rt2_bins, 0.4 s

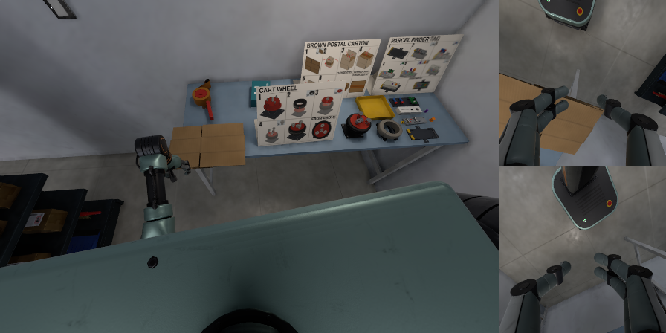R 114 -214 65, 13 6 -99, 50 86 12, 33, tips 0 -26 145, 12 25 146, -12 24 146. L 460 231 130, 7 2 -100, -23 97 1, 41, tips 0 30 145, 12 -29 147, -12 -29 147. Base. Camera 111 -12 814, 43 -8 -90, -19 -98 0

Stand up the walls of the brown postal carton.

0 171 147 121 157 107 118 187 128 128 128 128 128 128 128 128 128 137 119 132 99 108 161 194 128 123 128 128 134 128 128 133 128 128 128 128
